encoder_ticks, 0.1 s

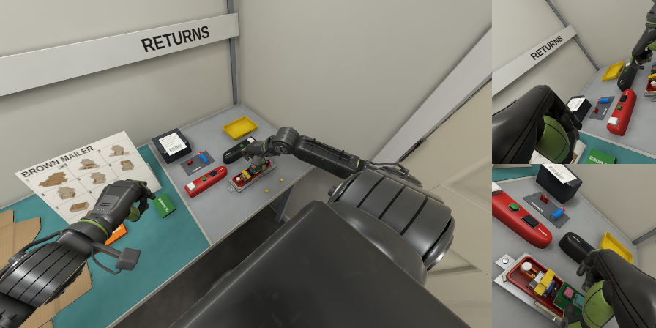R joints -11 56 0 123 42 -64 24, 397 -337 47, 0 2 -100, 100 9 0, 30, tips 16 16 107, 16 78 108, 6 43 74, -10 40 66, -21 39 59. L joints 45 45 -62 136 23 -52 44, 406 15 180, 33 -35 -88, -63 61 -48, 0, tips 21 -44 80, 17 -47 124, 6 -44 74, -10 -40 66, -22 -38 60. Torso joints 452. Base. Head -39 52. Camera 81 -48 594, 49 -39 -78, -62 -78 0
1923,2682,2053,3447,2525,1324,2324,30,16,16,107,16,78,108,6,43,74,-10,40,66,-21,39,59,2556,2564,1341,3595,2308,1453,2548,0,21,-44,80,17,-47,124,6,-44,74,-10,-40,66,-22,-38,60,452,0,0,2048,1610,2635

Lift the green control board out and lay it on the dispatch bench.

1948,2659,2035,3447,2476,1286,2373,30,15,16,106,16,78,108,7,44,73,-10,40,66,-21,40,59,2556,2564,1341,3595,2307,1454,2548,0,21,-44,81,17,-48,125,6,-43,74,-10,-40,66,-22,-39,61,452,0,0,2048,1610,2635
